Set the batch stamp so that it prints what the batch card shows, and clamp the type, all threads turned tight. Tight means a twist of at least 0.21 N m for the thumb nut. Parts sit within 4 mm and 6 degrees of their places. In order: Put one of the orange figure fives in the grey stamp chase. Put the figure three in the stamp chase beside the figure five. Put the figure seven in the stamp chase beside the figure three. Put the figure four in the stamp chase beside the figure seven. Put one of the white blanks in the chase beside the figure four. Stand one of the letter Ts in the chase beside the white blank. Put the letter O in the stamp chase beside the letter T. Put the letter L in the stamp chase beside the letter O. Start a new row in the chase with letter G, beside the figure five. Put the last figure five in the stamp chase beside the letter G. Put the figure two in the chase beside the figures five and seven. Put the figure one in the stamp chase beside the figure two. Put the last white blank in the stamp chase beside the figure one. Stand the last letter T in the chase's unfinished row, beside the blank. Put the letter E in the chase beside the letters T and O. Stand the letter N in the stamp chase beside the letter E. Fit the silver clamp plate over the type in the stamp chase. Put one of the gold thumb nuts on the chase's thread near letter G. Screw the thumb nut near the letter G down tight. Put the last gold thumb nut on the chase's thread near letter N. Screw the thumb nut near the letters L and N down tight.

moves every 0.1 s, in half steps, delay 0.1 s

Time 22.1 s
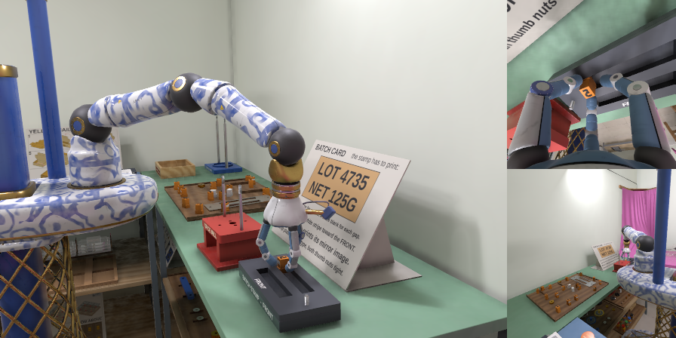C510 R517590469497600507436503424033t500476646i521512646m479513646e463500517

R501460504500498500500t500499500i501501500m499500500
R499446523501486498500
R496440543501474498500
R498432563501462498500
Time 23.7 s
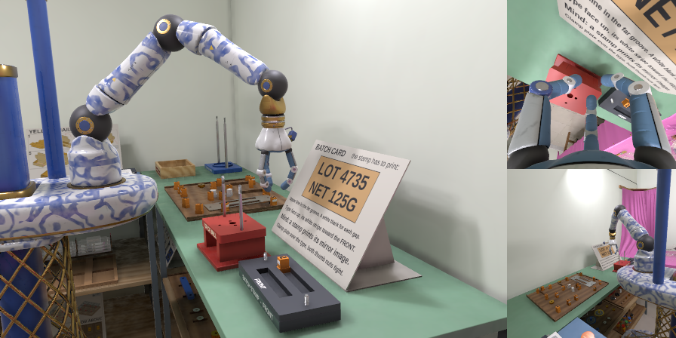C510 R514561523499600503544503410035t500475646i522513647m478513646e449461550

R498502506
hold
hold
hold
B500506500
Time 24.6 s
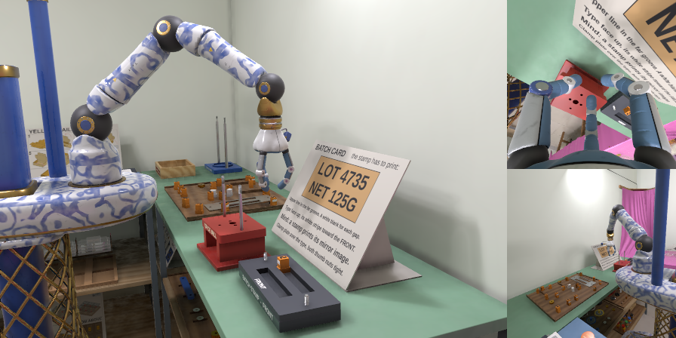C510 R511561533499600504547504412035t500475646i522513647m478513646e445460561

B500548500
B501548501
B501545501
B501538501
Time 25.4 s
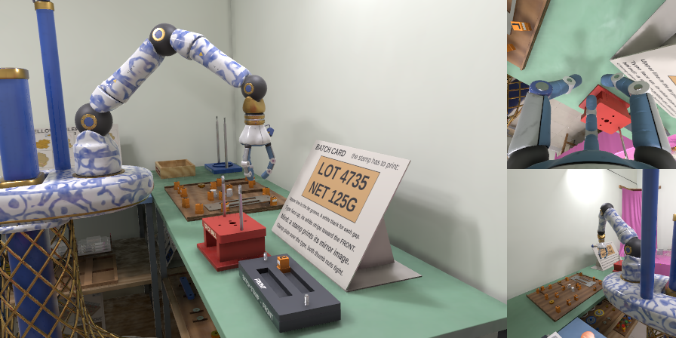C510 R502561563499600503548504412035t500475646i522513647m478513646e436460588

hold
hold
hold
hold
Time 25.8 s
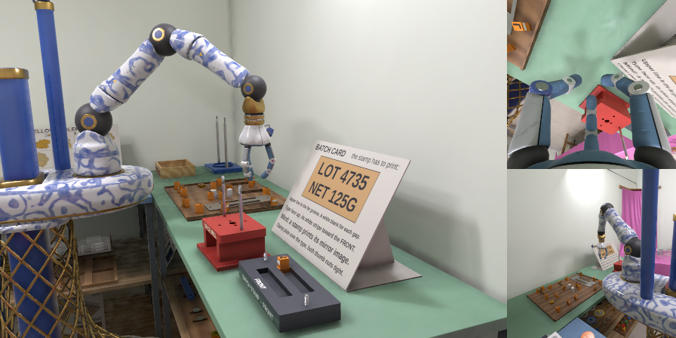C510 R502561563499600504548504412035t500475646i522513647m478513646e436461588

R498502518500496500500
R496506541500490500500
R497512571500482500500
R496516592499476497500
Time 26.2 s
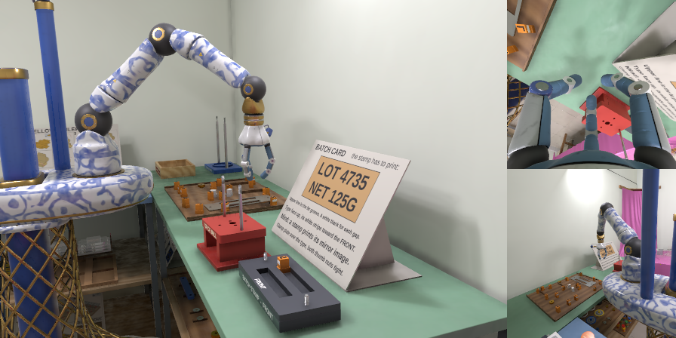C510 R501562569499600503552504415035t500475646i522513647m478513646e435460592

R494520608499472497500
R491520616500470500500
R493520618500468500500
R493520616501470498500
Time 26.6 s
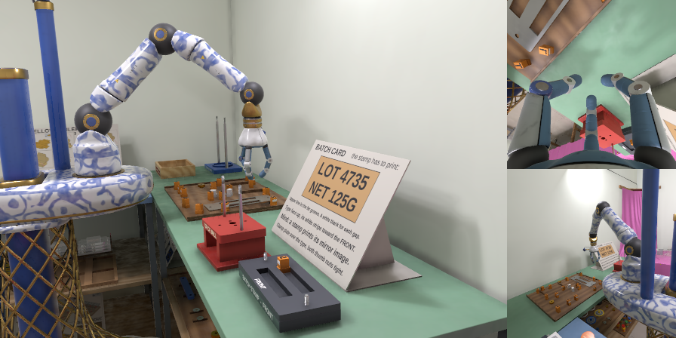C510 R500566589499600503567503426035t500475646i522513647m478513646e434459599

R493520616501470498500
R493520618500470500500
R493520618500470500500
R493520618501470498500
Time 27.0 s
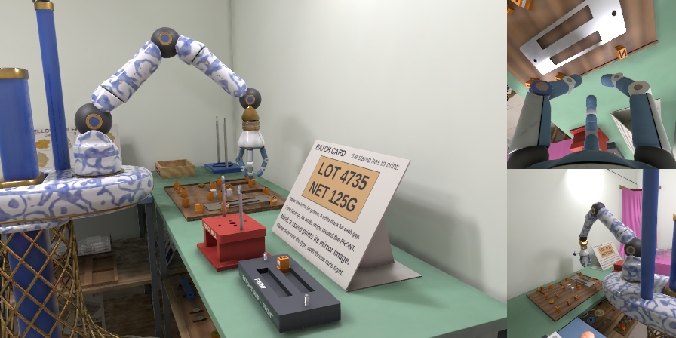C510 R499571618499600502584502445035t500475646i522513647m478513646e433462612

R493520616501470498500
R493520618501468498500
R493520618501468498500
R493520616501470498500
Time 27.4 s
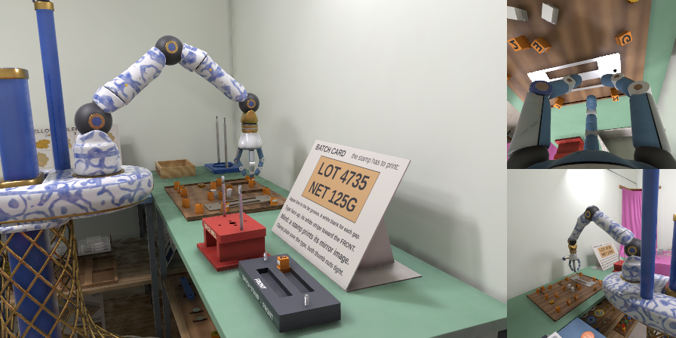C510 R497576644499600501594501466035t500475646i522513647m478513646e433468623

R493522616500470500500
R493522616501470498500
R493520616501470498500
R492520614501470498500
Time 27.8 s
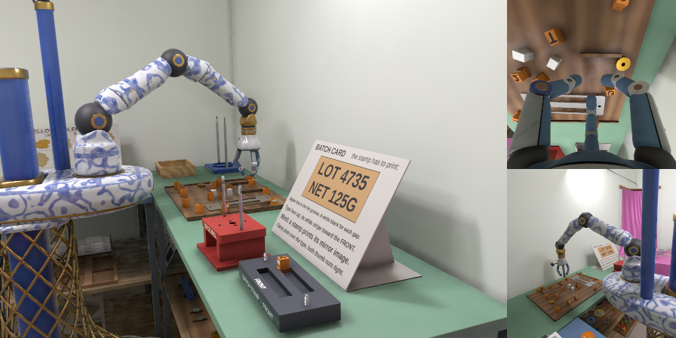C510 R495580669499600500599501488035t500475646i522513647m478513646e434480634

R494520602501474498500
R496516585501478498500
R497510563501484498500
R499506540502490501500
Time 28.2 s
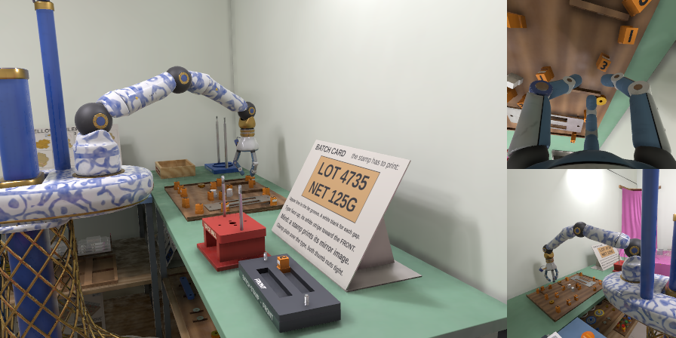C510 R494584688500600499600500506035t500475646i522513647m478513646e435491642

R500504519
hold
R499500502501500498500
R500498500
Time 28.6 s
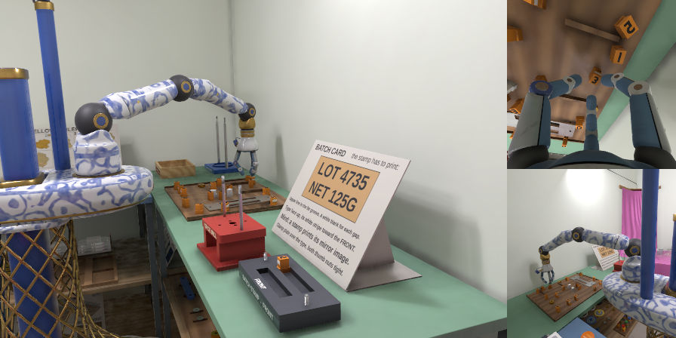C510 R494585694499600500599501510035t500475646i522513647m478513646e435497644

hold
R501500498
R501512498500496500500
R499524496500494500500
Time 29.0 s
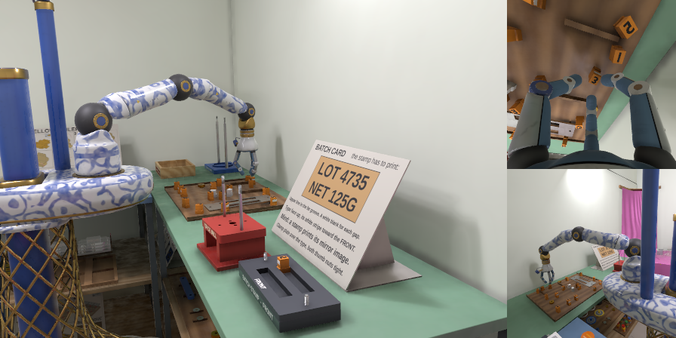C510 R494585694500600500599500511035t500475646i522513647m478513646e435497644

R501530496
R501530498502498501500
R500528500
R500524500
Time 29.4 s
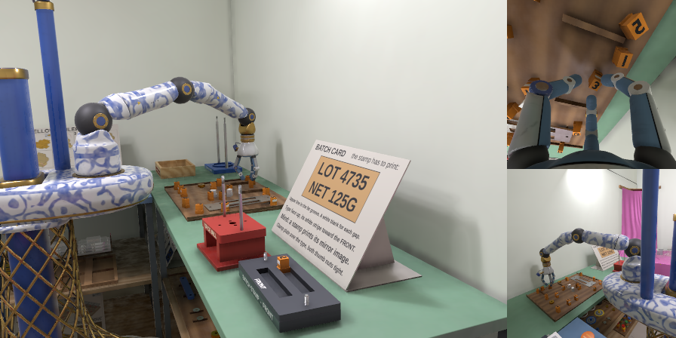C510 R494591693500600500599500513035t500475646i522513647m478513646e436500644

R500512500
hold
hold
Rt500502500i498499500m502499500
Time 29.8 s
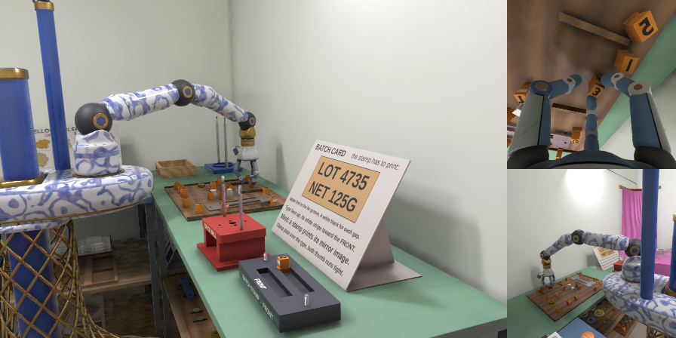C510 R494594693500600501599500513035t500475646i522513647m478513646e436501644

Rt500508500i493496500m507496500
Rt500511500i490494500m510494500
Rt500512500i489494500m510494500
Rt500500499i498499499m502499499
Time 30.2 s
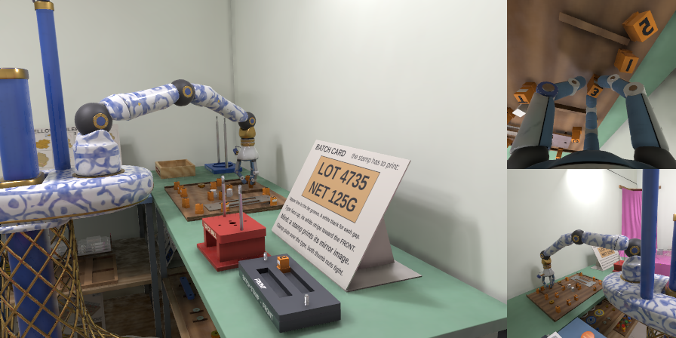C510 R494594693500600501599500513021t500483647i517509647m483509647e436501644

Rt500499498i495498496m505498496
Rt500501497i491496493m509497494
Rt500504497i490496494m510496494
hold
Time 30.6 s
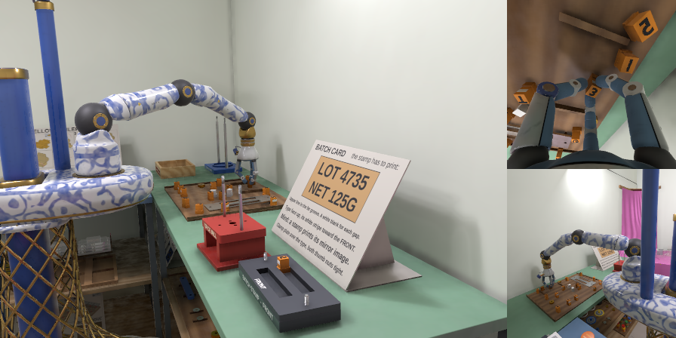C510 R494594693500600501599500513016t500486644i516506645m483506645e436501644

hold
Rt500501500
hold
hold
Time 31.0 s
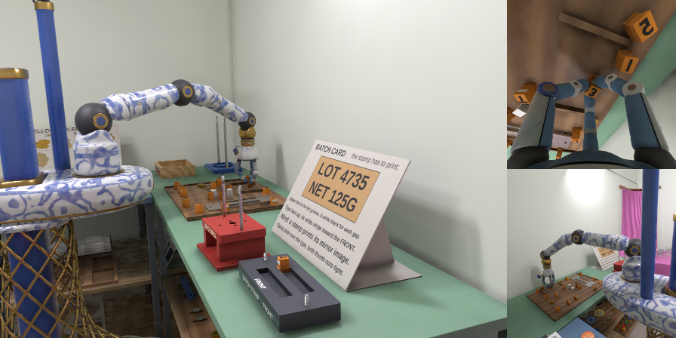C510 R494594693500600501599500513016t500487644i516506645m484506645e436501644

hold
Rm509499496
R497500501
hold
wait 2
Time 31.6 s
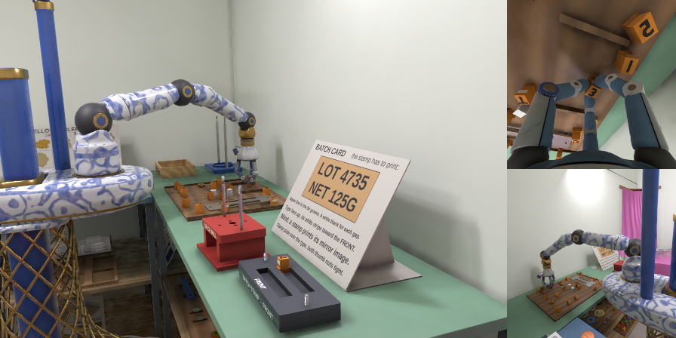C510 R494594693500600501599500513016t500487644i516506645m483506645e436501644

R500480500
R500460500
R499448496500498500500
R500448489498496499500
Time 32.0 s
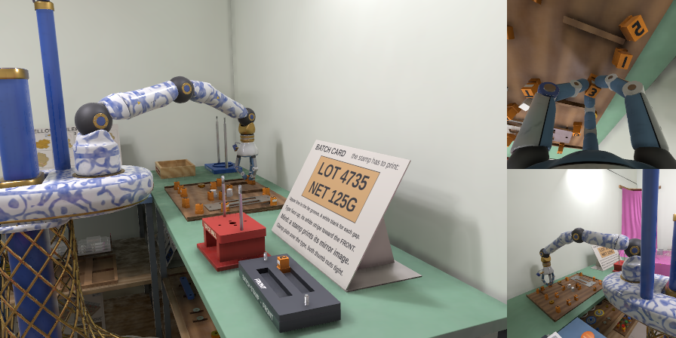C510 R494587693500600501599500514016t500487644i516506645m483506645e435496643

R502456463500490500500
R505468432500482500500
R506472403501476498500
R507470390501472498500
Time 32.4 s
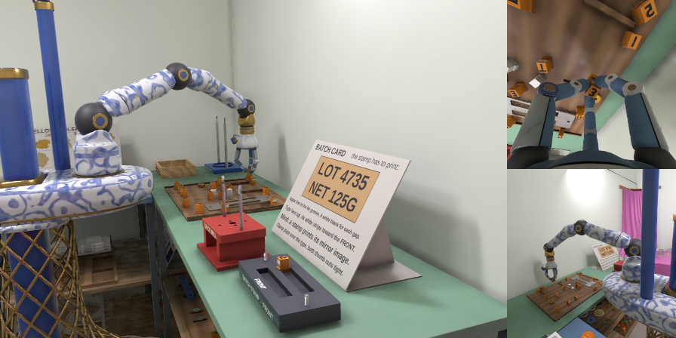C510 R494580683501600501597499524016t500487644i516506645m483506645e435486639

R505468383500470500500
R507470382498468499500
R508472380499468497500
R507472382501468498500
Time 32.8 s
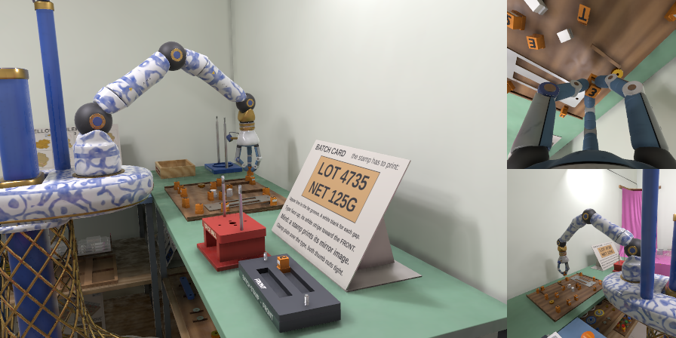C510 R496574658503600502589497545016t500487644i516506645m483506645e434470624

R508470380498468499500m509499497
R507470382498470499500
R507470382498470499500
R507470382498470499500
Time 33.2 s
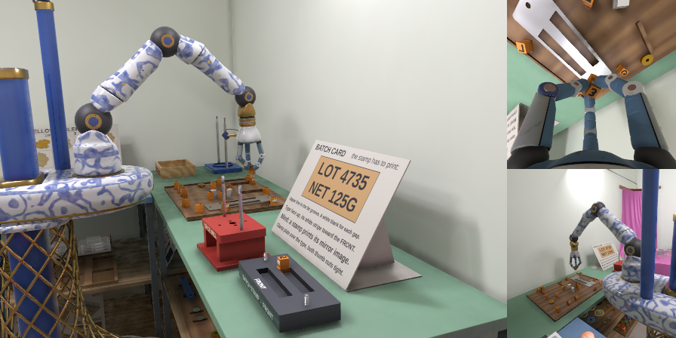C510 R498567628504600503574495567016t500487643i516505645m483506645e432458604

R509472382499470497500m510498496
R509472382499468497500
R507472382498468499500
R507472384498470499500
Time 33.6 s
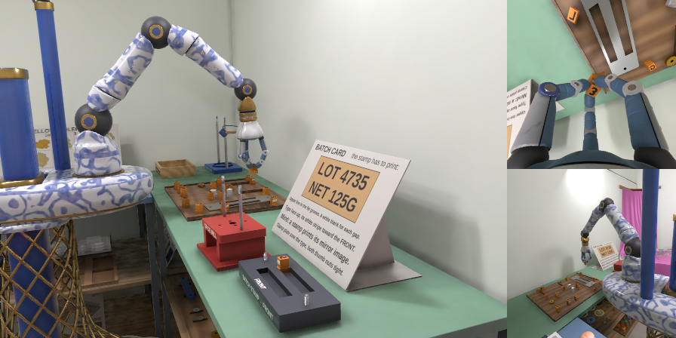C510 R500560603505600504556494582015t500488643i516505645m483506645e429454590

R508474393499472497500
R506476405499476497500
R503482429500482500500
R504488453500488500500
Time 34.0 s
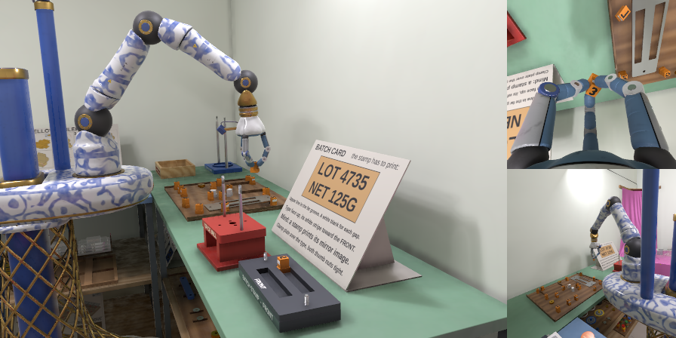C510 R501556584506600504542493591015t500488643i516505645m483506645e427452581

R502494475498494499500
R501498492
hold
hold
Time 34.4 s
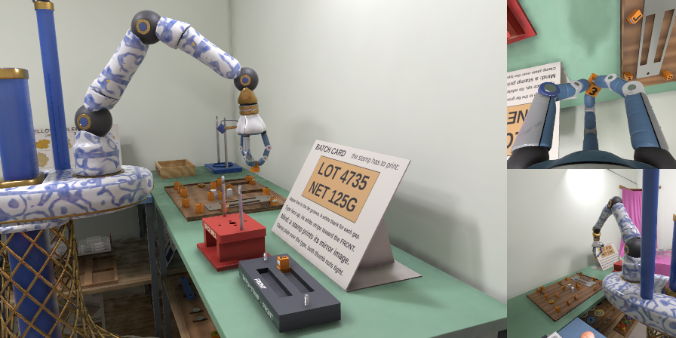C510 R501555579506600504538494592015t500488643i516505645m483506645e426452578

B500498500
B500490500
B500478500
B499467500
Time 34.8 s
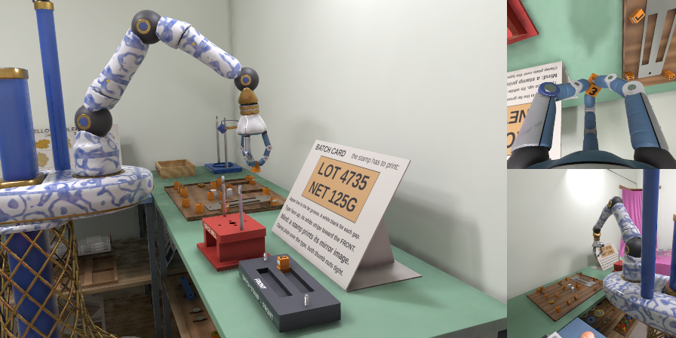C510 R502555577506600504538494592015t500488643i516505645m483506645e427452577

B499459499
B499455499
B499453500
B499455500
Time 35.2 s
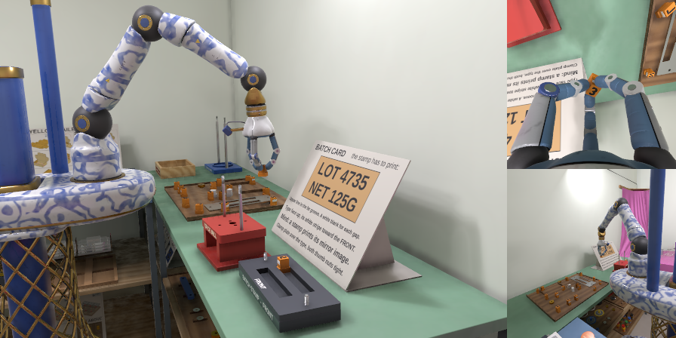C510 R508555559506600504538494592015t500488643i516505645m483506645e432452561

B500459500
B500467499
B499477499
B499489500
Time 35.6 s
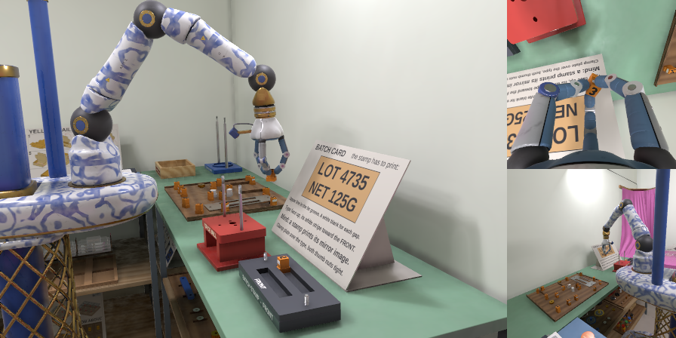C510 R513555542506600504538494592015t500488643i516505645m483506645e438452542

hold
hold
hold
hold
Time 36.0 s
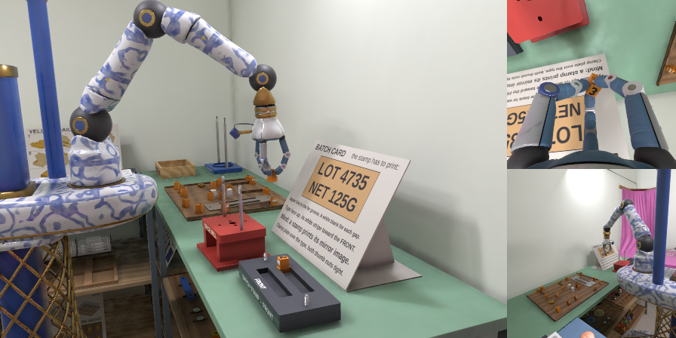C510 R513555542506600504538494592015t500488643i516505645m483506645e438452542

hold
R501500484500496500500
R501500460500490500500
R503500431501482498500
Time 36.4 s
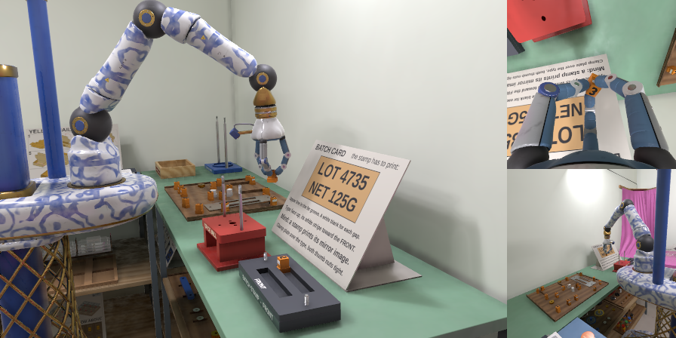C510 R513555540506600504536494593015t500488643i516505645m483506645e438453541

R506500409499476497500
R508500393499472497500
R506500386499470496500
R506502386499472496500
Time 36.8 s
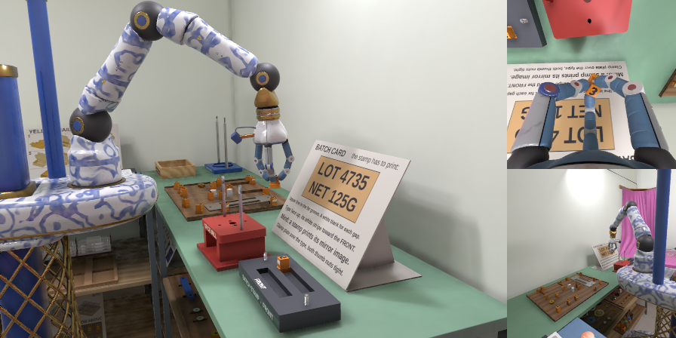C510 R514555519507600505518494598015t500488643i516505645m483506645e439455532

R504502389499472497500
R505504405497476497500
R505504424497480497500
R503506444499486497500
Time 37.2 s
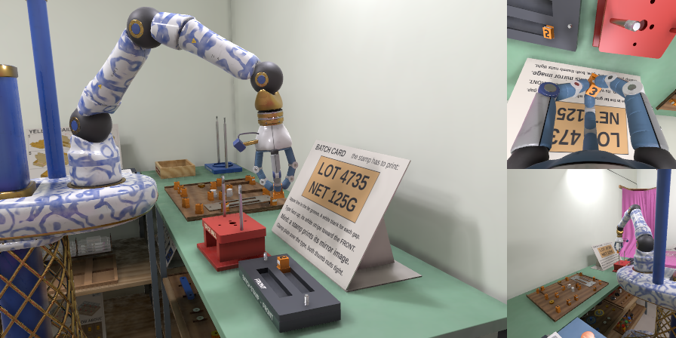C510 R515556497508599506498494600015t500488643i516505645m483506645e440461520

R502512458499490497500
R503524454499488497500
R503538442499484497500
R503560429499482497500
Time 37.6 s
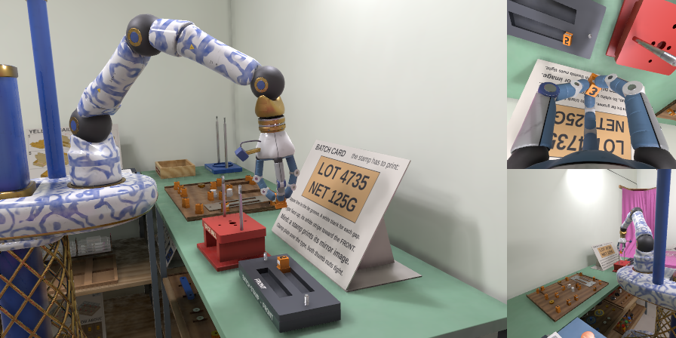C510 R516561484509599507486494599015t500488643i516505645m483506645e442468511

R503574423499480497500
R504572427499482497500
R504562440499486497500
R502546456497490497500
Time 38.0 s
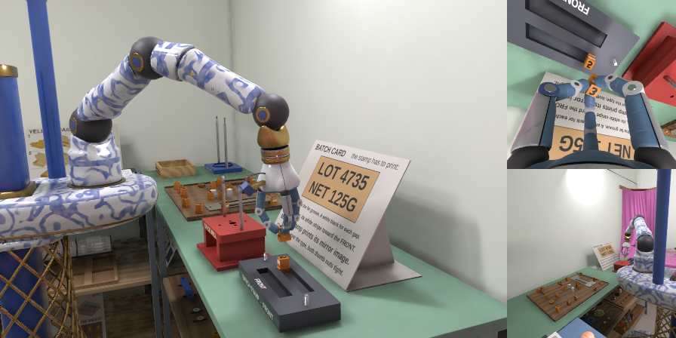C510 R517574471509599508475495597015t500488643i516505645m483506645e445480503

R501530473497492497500
R500514487
hold
hold
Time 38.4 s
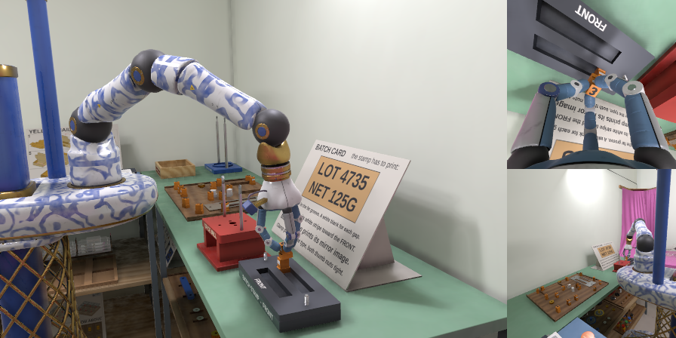C510 R517580465510599507470496595015t500488643i516505645m483506645e446487499

R500498500
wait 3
R501498498
hold
hold
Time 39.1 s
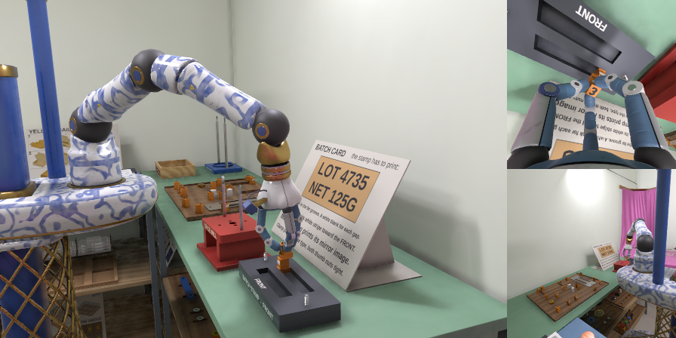C510 R517580465510599507470496595015t500488643i516505645m483506645e446487499

hold
R501510496499502497500
R502520494499504497500
R501526496
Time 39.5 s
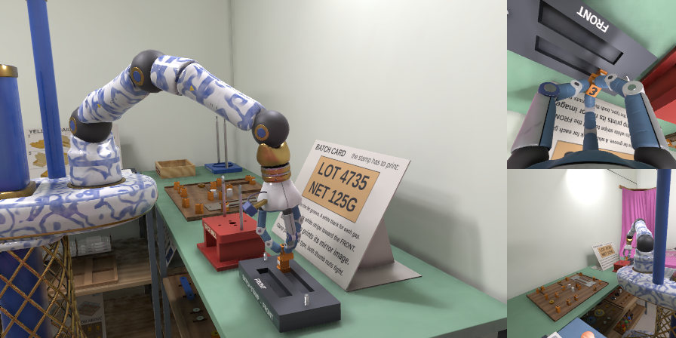C510 R517581464511599506471497596015t500488643i516505645m483506645e446488498

R501528498
R500522500498500499500
R499514502
R496506501
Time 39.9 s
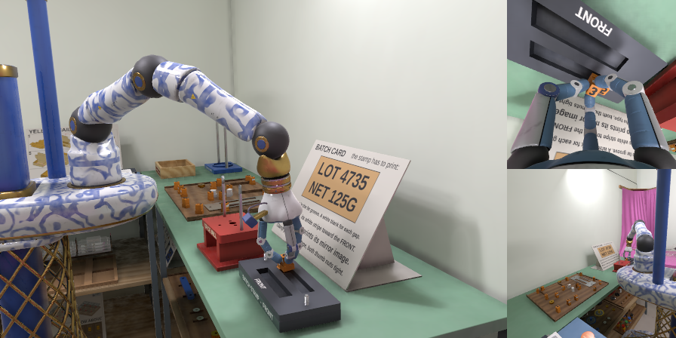C510 R518587464511599506472498596015t500488643i516505645m483506645e447490498

R496504501
R499504502498500506500
R503506503495500513500
R507510505495500515500
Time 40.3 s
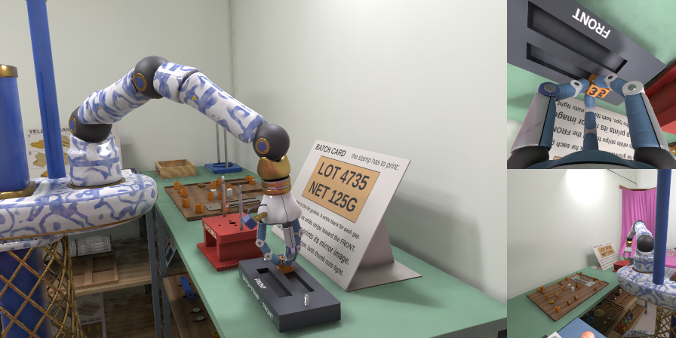C510 R517588464507600504472498596015t500488643i516505645m483506645e449492499

R507510505495500515500
R503508503
hold
R500502500
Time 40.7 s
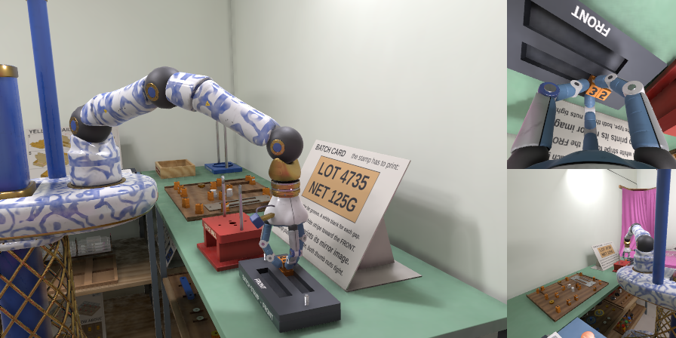C510 R518590465500600502472498596015t500488643i516505645m483506645e452497501

hold
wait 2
Rt500497501i495501498m506500498
Rt500492502i501504500m500504500
Rt500489503i505507502m496506502
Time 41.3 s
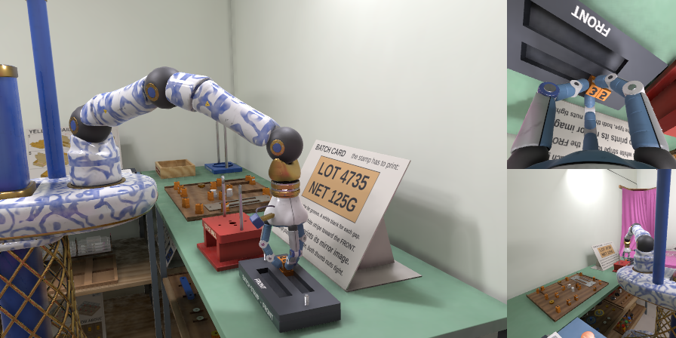C510 R518590465500600502472498596017t500486644i516505645m483506645e452497501

Rt500491502i505507502m495506501
Ri505506502m496505502
Ri502502501m498502501
hold
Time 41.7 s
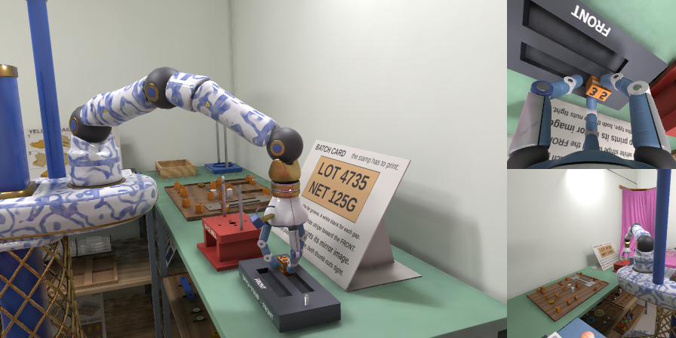C510 R518590465500600502472498596033t500476646i521513647m479513647e452497501

Rm500499500
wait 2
R500480500
R501460504t500499500m500501499
R508452526502502501500
R517450550501506503500
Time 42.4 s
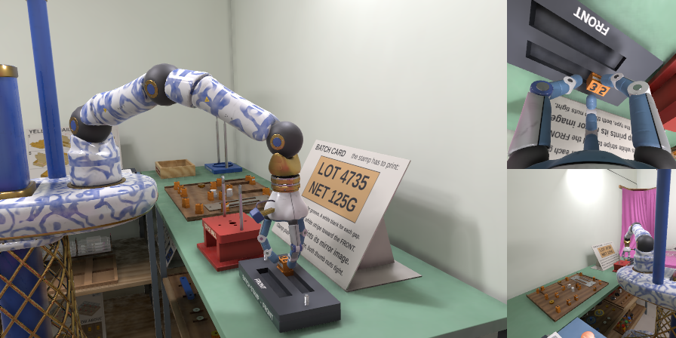C510 R518586465500600502472498596034t500476646i521513647m479512647e452494502

R517446580501510503500m499500500
R513442602502512501500
R504442611502514501500
R496448615504516501500
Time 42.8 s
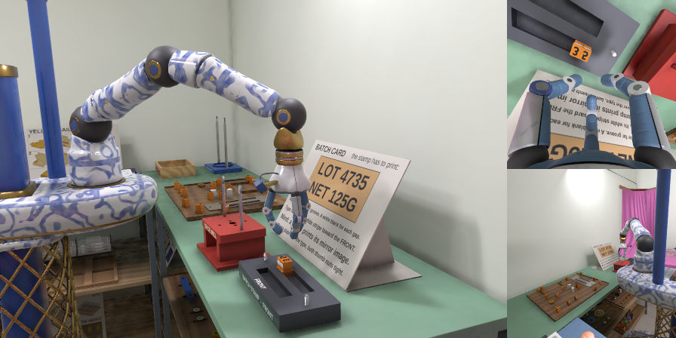C510 R521574481500600503478497598035t500475646i522513647m478513646e452482510

R490458619503516503500
R487468623503516503500
R482474625504516501500
R478476624504516501500
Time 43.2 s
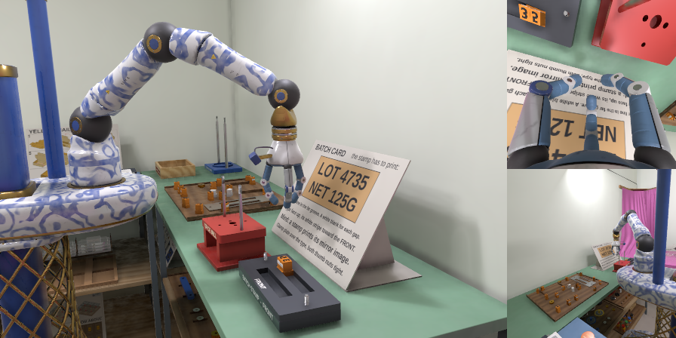C510 R520565507499600504490496599035t500475646i522513647m478513646e448468523

R477478623503516503500
R474478624503516503500
R472480624503516503500
R471482621503518503500
